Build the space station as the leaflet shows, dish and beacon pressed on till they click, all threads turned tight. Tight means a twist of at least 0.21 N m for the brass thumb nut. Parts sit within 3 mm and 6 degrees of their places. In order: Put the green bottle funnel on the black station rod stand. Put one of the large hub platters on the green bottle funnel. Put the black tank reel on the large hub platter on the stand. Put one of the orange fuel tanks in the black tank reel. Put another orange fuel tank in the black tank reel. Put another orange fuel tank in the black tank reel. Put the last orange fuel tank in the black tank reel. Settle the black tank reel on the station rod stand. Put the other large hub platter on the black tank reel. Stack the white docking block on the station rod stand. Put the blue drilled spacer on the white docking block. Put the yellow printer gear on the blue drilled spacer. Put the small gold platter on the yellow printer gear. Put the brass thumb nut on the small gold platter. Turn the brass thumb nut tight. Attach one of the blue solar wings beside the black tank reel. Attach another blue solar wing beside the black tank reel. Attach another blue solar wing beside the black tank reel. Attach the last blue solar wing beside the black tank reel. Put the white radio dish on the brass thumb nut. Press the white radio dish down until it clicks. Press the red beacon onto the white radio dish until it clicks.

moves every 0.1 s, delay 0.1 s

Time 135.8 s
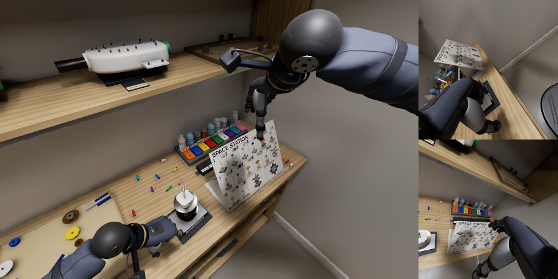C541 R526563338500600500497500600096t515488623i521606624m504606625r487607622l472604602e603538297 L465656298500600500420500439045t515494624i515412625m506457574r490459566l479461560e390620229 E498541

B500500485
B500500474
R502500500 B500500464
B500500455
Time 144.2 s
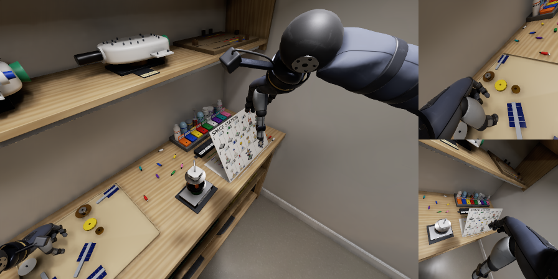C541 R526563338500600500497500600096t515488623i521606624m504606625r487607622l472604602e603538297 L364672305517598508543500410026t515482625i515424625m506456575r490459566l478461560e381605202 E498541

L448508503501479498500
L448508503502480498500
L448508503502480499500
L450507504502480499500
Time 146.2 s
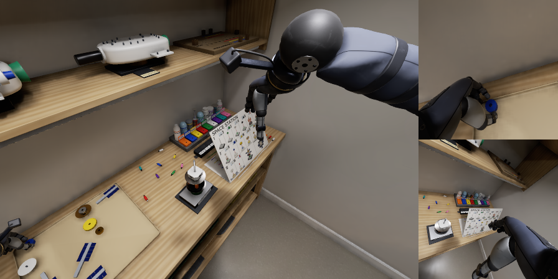C541 R526563338500600500497500600096t515488623i521606624m504606625r487607622l472604602e603538297 L319688310512597522588500452020t515477624i515427625m506456575r490459566l478461560e384615231 E498541

hold
Lt500497500
Lt500497500
Lt500497500
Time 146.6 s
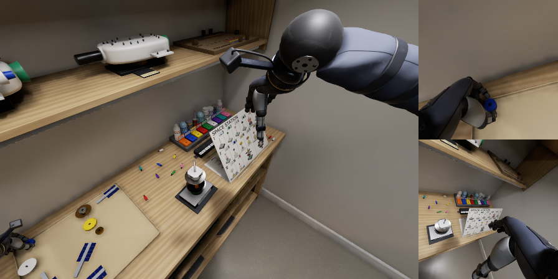C541 R526563338500600500497500600096t515488623i521606624m504606625r487607622l472604602e603538297 L319690310512597523588500452017t515474624i516427625m506456575r490459566l478461560e384615231 E498541

Lt500499500i500501500
Lt500496499i500506499m500500498r500500498l501500498
Lt501491498i501510499m500500497r500500497l501500497
Lt501490497i501510498m500500497r500500497
Lt501490497i501510498m500500497r500500497l501500497
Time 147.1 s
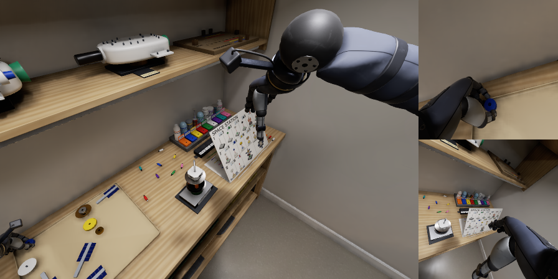C541 R526563338500600500497500600096t515488623i521606624m504606625r487607622l472604602e603538297 L319690310512597523588500452014t515472624i515428625m506456573r490459565l479461558e384615231 E498541

Lt501489497i501510498m500500497r500500497
Lt501490498m500500497r500500497l501500498
Lm500500497r500500497l500500498
Lm500500497l500500498
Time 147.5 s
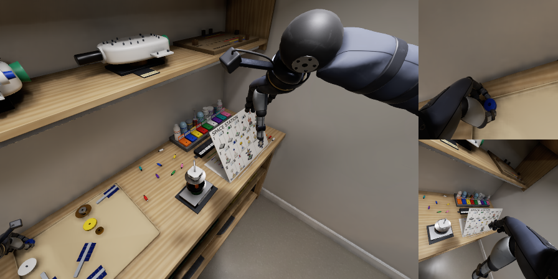C541 R526563338500600500497500600096t515488623i521606624m504606625r487607622l472604602e603538297 L319690310512597523588500452013t515471624i516429625m506456569r490460561l479461555e384615231 E498541

Lm500500497r500499497l500500498
Lm500500497l500499498
Lm500500497r500499498
Lm500499498r500499498l500499499
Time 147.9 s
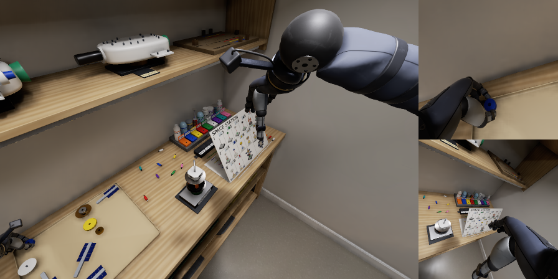C541 R526563338500600500497500600096t515488623i521606624m504606625r487607622l472604602e603538297 L319690310512597523588500452014t515471624i516429625m506456565r490459558l479460553e384615231 E498541

Lt502490497m500499498l500499499
Lr499499499l500499499
Lr499499499l500499499
hold
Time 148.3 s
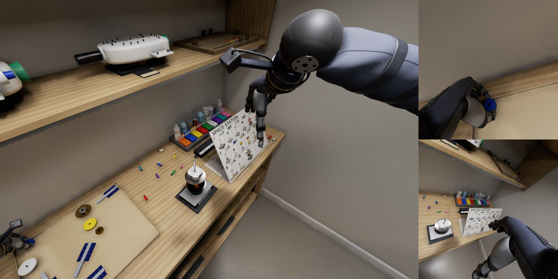C541 R526563338500600500497500600096t515488623i521606624m504606625r487607622l472604602e603538297 L319690310512597523588500452014t515471624i516429625m506455563r490458556l478459551e384615231 E498541

Lt502490498
Lr500499500
hold
hold
hold
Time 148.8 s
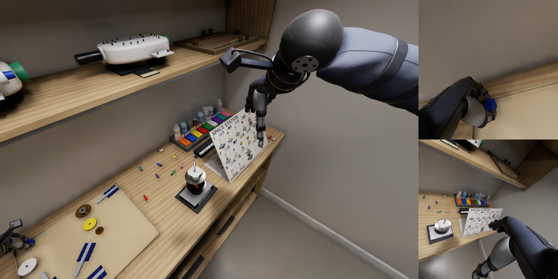C541 R526563338500600500497500600096t515488623i521606624m504606625r487607622l472604602e603538297 L319690310512597523588500452014t515471624i516429625m506455563r490457556l478458551e384615231 E498541

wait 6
L501491500
L502482500
L505476502501502500500t502490497i501510498
L512476505501505500500t500493498i500504499
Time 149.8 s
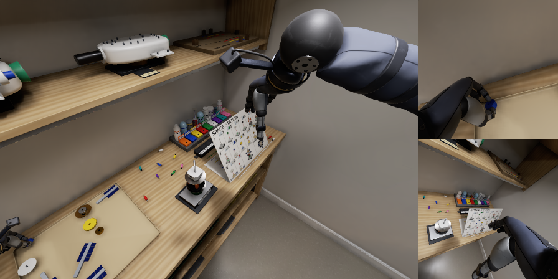C541 R526563338500600500497500600096t515488623i521606624m504606625r487607622l472604602e603538297 L319686310512597523588500453006t516467623i516436624m506455563r490457556l478458551e384615229 E498541

L525479511500510500500i500502500m500500501
L537481517500514500500t499498500i500502500
L544482519500516500500t499505503i499497502m500501512r500503510l501503509
L546482520500516500500t499504503i499497502
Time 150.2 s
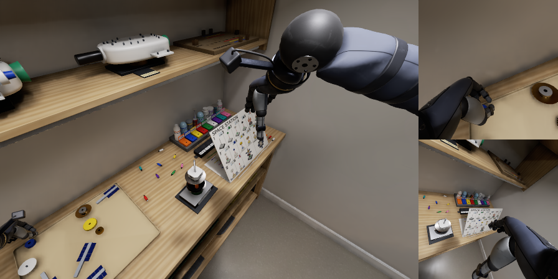C541 R526563338500600500497500600096t515488623i521606624m504606625r487607622l472604602e604538297 L332676316515597521579501439000t516460622i517440623m506455564r490457556l478459551e383614223 E498541

L546482519500516500500t499502502i499499502
L546483519500517499500t500497501i500502501
L545483519501517499500t500495500i500504500
L546483519501516499500t500495500i501506500
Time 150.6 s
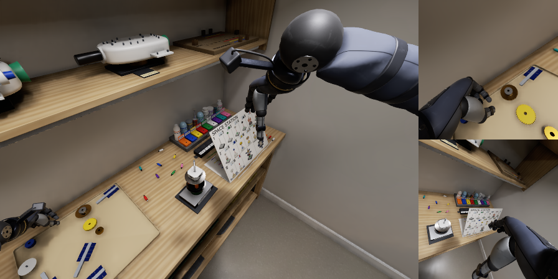C541 R526563338500600500497500600096t515488623i521606624m504606625r487607622l472604602e603538297 L352669324520597516562501421000t515463625i516439626m506456574r490460566l479461560e382613221 E498541

L546482518500516500500t500495500i501506500
L547482517500516500500i501506500
L547483517500515499500i500506500
L547483517500515499500t500497499i500504499
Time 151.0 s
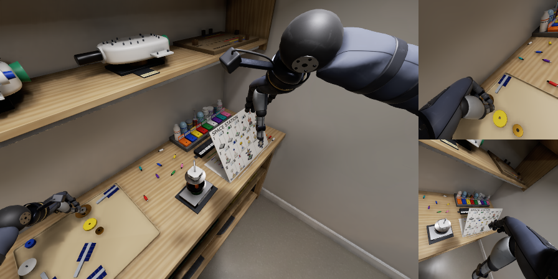C541 R526563338500600500497500600096t515488623i521606624m504606625r487607622l472604602e603538297 L372661332523597512541501409000t515458625i517445626m506456574r490460566l479461560e381612223 E498541

L546482517501515499500t500491497i501508497m500500498r500500498l500499498
L546482516501514499500t500492497m500500497r500500497l501500497
L547482516500514500500t500495498i501505498m500500497l501500497
L548482516500514500500m500500497r500500497l501500497
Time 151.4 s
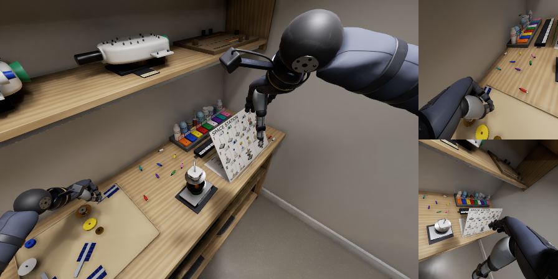C541 R526563338500600500497500600096t515488623i521606624m504606625r487607622l472604602e603538297 L392654339526596507521501402000t515457624i516446626m506456572r490460564l479461557e381612230 E498541

L547482516500513499500i501504499m500500497l500499498
L547483516500513499500m500500497r500499498
L547483517500513500500
L548483516501513500500
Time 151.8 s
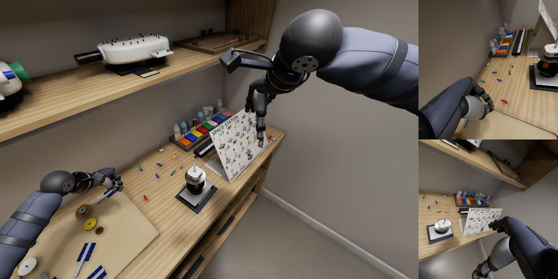C541 R526563338500600500497500600096t515488623i521606624m504606625r487607622l472604602e603538297 L413646345526596501501501400000t515457624i517446626m506456569r490459561l479460555e383613242 E498541

L548483516501512499500
L548484516500511499500t500496499
L547484516500511500500
L548484516500511500500
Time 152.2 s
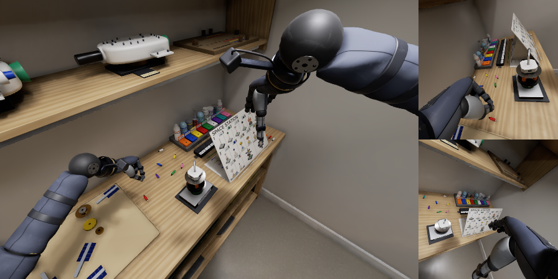C541 R526563338500600500497500600096t515488623i521606624m504606625r487607622l472604602e603538297 L434639352527596497483501401000t515457624i517446626m506456568r490459561l479460555e389615256 E498541

L548485517500511499500
L548485517500511499500
L547486516500510500500
L545487515501510500500
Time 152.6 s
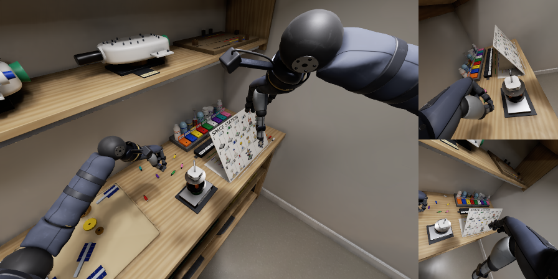C541 R526563338500600500497500600096t515488623i521606624m504606625r487607622l472604602e603538297 L452633359526596493469501405000t515457624i517446626m506456568r490459561l479460555e399614271 E498541

L540490513501509499500
L534492511500507499500t500496498i500504499
L528495510500505500500
L522497508501504500500
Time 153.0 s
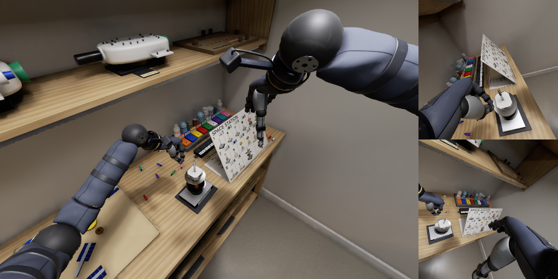C541 R526563338500600500497500600096t515488623i521606624m504606625r487607622l472604602e603538297 L471628365525596489456502410000t515457624i516446626m506456568r490459561l479460555e410611283 E498541

L513499504501503500500t501497499
L504499501500501500500i501503499
hold
hold
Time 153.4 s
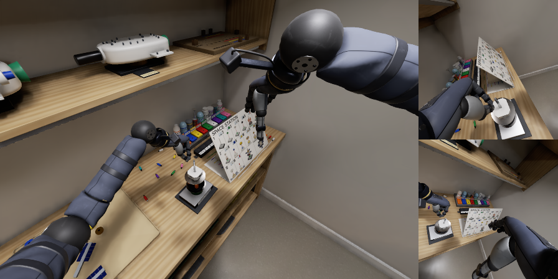C541 R526563338500600500497500600096t515488623i521606624m504606625r487607622l472604602e603538297 L475628367525596489453502412000t515458624i517446626m506456568r490459561l479460555e414610286 E498541

hold
hold
L489504495500494500500
L475508490500488500500t500503500i500496500m500500501r500500501l500500501
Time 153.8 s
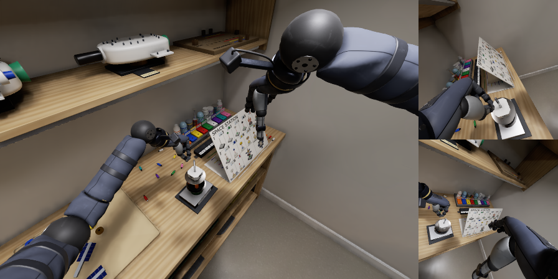C541 R526563338500600500497500600096t515488623i521606624m504606625r487607622l472604602e603538297 L475628367525596489454502411000t515458624i517446626m506456568r490459561l479460555e414610286 E498541

L463512485500482500500t500516501i499485501m500500504r500500502l500500502
L455514482500478500500t500524500i499478500m500500506r500499503l500500503
L452516481500476500500t500521500i499481500m500500502r500500502
L453515481500475500500i499490499m500500502r500500502l500500502
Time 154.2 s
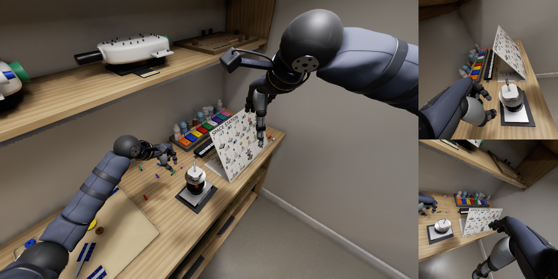C541 R526563338500600500496500600096t515488623i521606624m504606625r487607622l472604602e604538297 L458633360527596497481502402017t515475625i516430626m506456573r490459563l478460557e406615275 E498541

L454515481499475500500
L453516481499476500500t500501500r500500502
L452516481499476501500r500501501
L452516481500475501500r500501501l501501501
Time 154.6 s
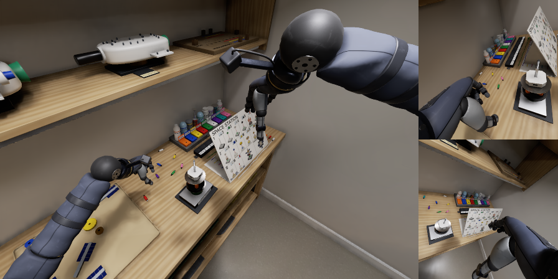C541 R526563338500600500496500600096t515488623i521606624m504606625r487607622l472604602e603538297 L438640352527596506518501402028t515483624i515424626m506456574r490459565l478460559e397620258 E498541

L453516482500475500500t500499500i500501500
L454516482499476500500
L453516481499476501500
L453516481499475501500
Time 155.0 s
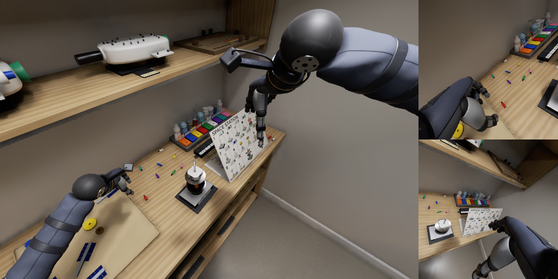C541 R526563338500600500497500600096t515488623i521606624m504606625r487607622l472604602e603538297 L417647345523596515552501415026t515482624i515424626m506456574r490460566l479461560e394622244 E498541

L454516482500475500500
L454516482500475500500
L453517481499476501500
L453517481499476500500
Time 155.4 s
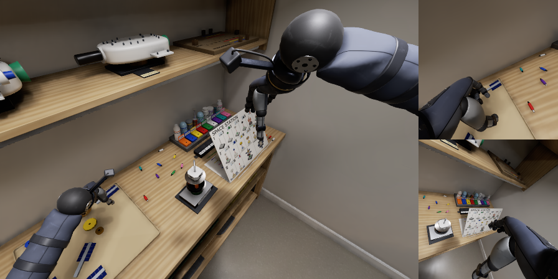C541 R526563338500600500497500600096t515488623i521606624m504606625r487607622l472604602e603538297 L396654337516596522580501440026t515482624i515424626m506456574r490460566l479461560e395624233 E498541

L454516482499475500500
L454516482499475500500e506503495
L454516482500475501500e504502498
L453516482500475501500
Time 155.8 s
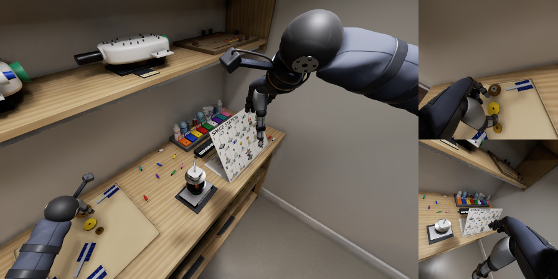C541 R526563338500600500496500600096t515488623i521606624m504606625r487607622l472604602e603538297 L376661329507596526596500472026t515482624i515424626m506456574r490460566l479461560e398626229 E498541

L454516482499476500500
L454515483499476500500
L454515483500475500500
L454515483500475500500e499499515
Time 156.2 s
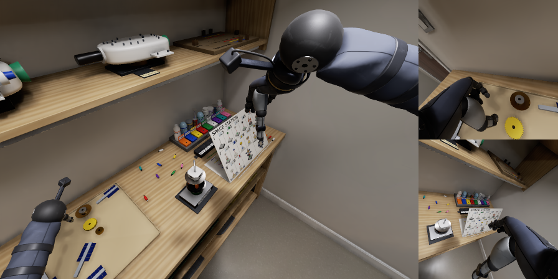C541 R526563338500600500497500600096t515488623i521606624m504606625r487607622l472604602e603538297 L355668321498597526600500509026t515482624i515424626m506456574r490460566l479461560e400627231 E498541

L454516483499475500500e496496518
L453515483499475501500
L454515483500476501500
L457514484500478500500
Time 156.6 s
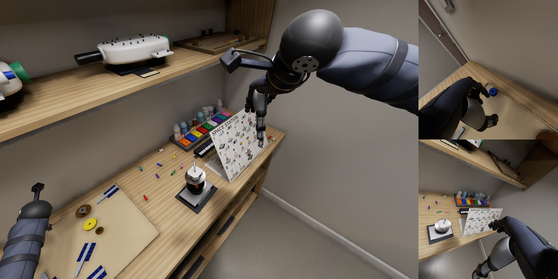C541 R526563338500600500497500600096t515488623i521606624m504606625r487607622l472604602e603538297 L335675313489597523589500545026t515482624i515424626m506456574r490460566l479461560e399626239 E498541

L466511487500482500500
L477507491500487500500
L488503495500493501500
hold
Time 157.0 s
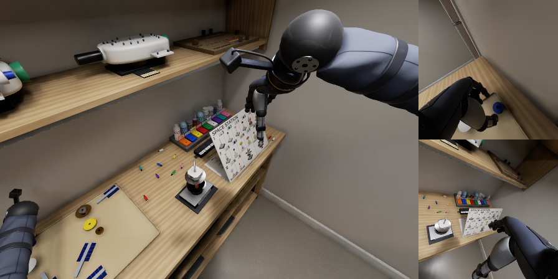C541 R526563338500600500497500600096t515488623i521606624m504606625r487607622l472604602e604538297 L321679308484597520576499565026t515482624i515424626m506456574r490460566l479461560e396622249 E498541

hold
hold
hold
hold
L498508503500499499500
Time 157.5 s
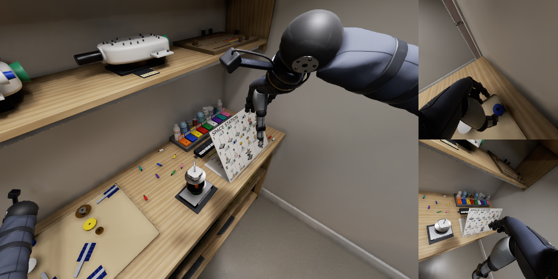C541 R526563338500600500497500600096t515488623i521606624m504606625r487607622l472604602e603538297 L321679308483596520576500565026t515482624i515424626m506456574r490460566l479461560e395622250 E498541

L498516505500498499500
L498519505500498500500
L499518504500498500500t500496500i500505500
L499516502t500495500
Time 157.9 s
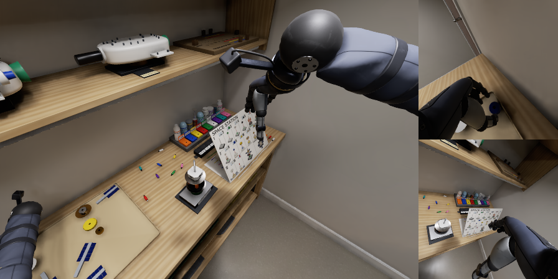C541 R526563338500600500497500600096t515488623i521606624m504606625r487607622l472604602e603538297 L320684310483597519574500567026t515482624i515424626m506456574r490460566l479461560e396620254 E498541

L500514500i500506500
L500508499t500496500i500506500
L500502500t500496500i500506500
Lt500496500i500506500
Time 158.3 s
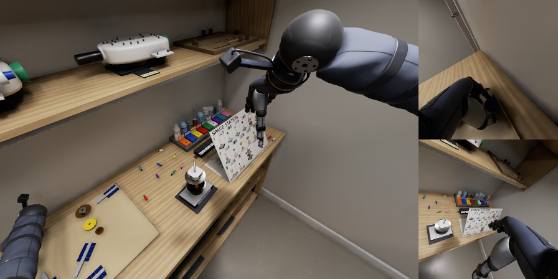C541 R526563338500600500497500600096t515488623i521606624m504606625r487607622l472604602e603538297 L320690310483597519574499568018t515477624i515431626m507456574r490460566l479461560e396619258 E498541

Lt500496500i500507500
Lt500498500i500504499
Lt500494498i501508497m500500499r500500499l500499499
Lt501489497i502511496m500500497r500500497l500500497
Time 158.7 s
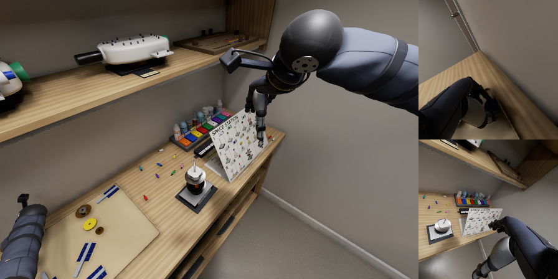C541 R526563338500600500497500600096t515488623i521606624m504606625r487607622l472604602e603538297 L320690310483597519574500568015t515475625i515434626m507456574r490460566l479461560e396619258 E498541

Lt501488497i502511497l501500497
L500499500t500493499i501505499m500500497r500500497l501500497
L500492499t500495499i500504499m500500497r500500497l501499498
L501483500m500500497l500500498
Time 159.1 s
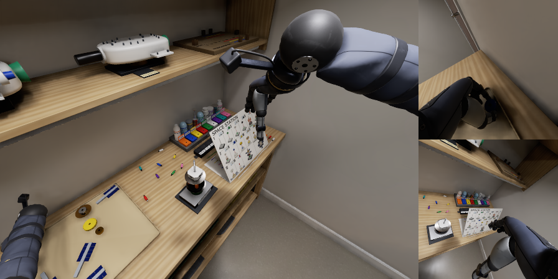C541 R526563338500600500497500600096t515488623i521606624m504606625r487607622l472604602e603538297 L320690310483597519574499568013t516474624i516435625m507456571r490460563l479461557e396619258 E498541

L505478502500503500500m500500497r500499498l500499498
L513477505500507500500r500499498
L527480509500514500500i501506499l500499499e506513473
L539484513500520500500r500499499e508514468
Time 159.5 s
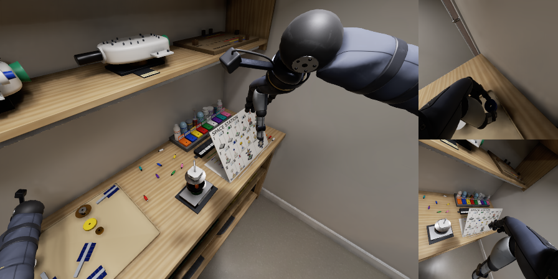C541 R526563338500600500497500600096t515488623i521606624m504606625r487607622l472604602e603538297 L323682311484597520577500564014t515474624i515435625m507456567r490459560l479460554e397622253 E498541

L546487514500523500500t500493499i501507499m500500499e510513469
L547487515500524500500t500492498i501508498m500500498r500499498l500500499e509510473
L547487516500524500500t500491498i501509498m500499498l500499498e506507477
L547487517500524500500t500490498i501510497m500499498r499499498e504505480
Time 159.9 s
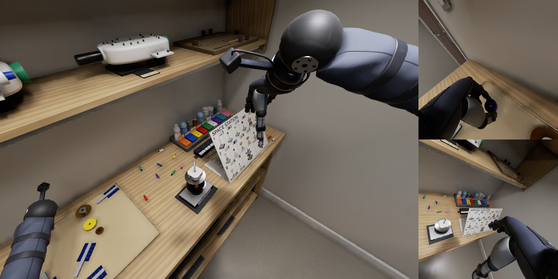C541 R526563338500600500497500600096t515488623i521606624m504606625r487607622l472604602e603538297 L341675317491597524593500536014t515474624i515435626m507456566r490458559l479459554e400627240 E498541

L547487516500524500500t500489497i501511496m500499498r499499498e502503483
L547487516500524499500l500500499e500501485
L546486516500525499500i502510497e498499489
L546486516501525500500m500500499e496498492
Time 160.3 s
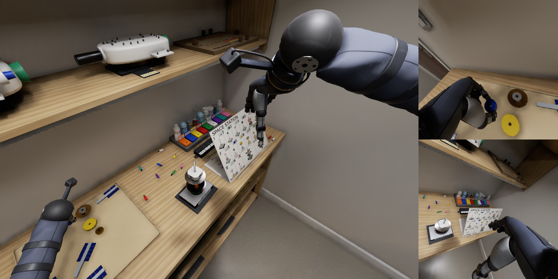C541 R526563338500600500497500600096t515488623i521606624m504606625r487607622l472604602e603538297 L362670324500597525600500501014t515474624i515436625m507455564r490457557l478458552e401628232 E498541

L546486516501525500500
L546486516500525499500
L546485517500525499500
L546485517500525499500
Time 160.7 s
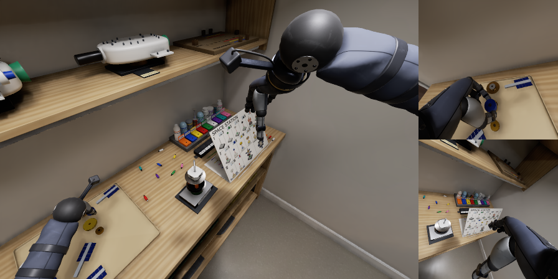C541 R526563338500600500497500600096t515488623i521606624m504606625r487607622l472604602e603538297 L383664331509597524593500464014t515474624i516435625m507455563r490457556l478459551e400627230 E498541

L546484517500525500500t501491498i501509498e492494510
L546483517500525500500t501490498i501510498e491494514
L545483517500525499500t501489497i501511497e493494517
L545483518500525499500e495495520
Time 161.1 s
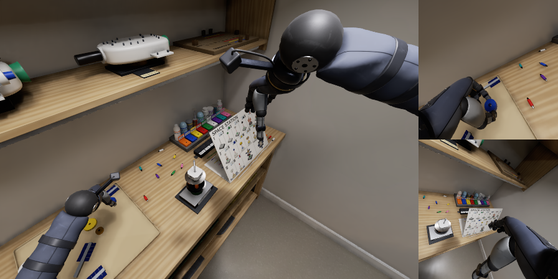C541 R526563338500600500497500600096t515488623i521606624m504606625r487607622l472604602e603538297 L403657339517597518574500432014t515474624i515435625m507455563r490457556l478459551e397626234 E498541

L545481518501525499500e496494524
L545481518500525499500e498494527
L545480518500524500500e501493530
L545480518500524500500
